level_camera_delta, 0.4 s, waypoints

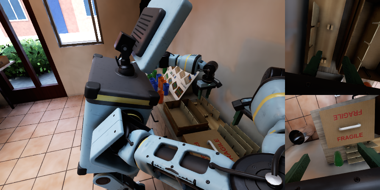R 355 390 318, 0 100 1, -21 -1 98, 110. L 394 542 768, -1 100 -1, -98 -1 -21, 47. Base. Camera 689, -2 56 83, 100 3 0

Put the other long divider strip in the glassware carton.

R500501500500500500500 L552498529500498499500 B500500500
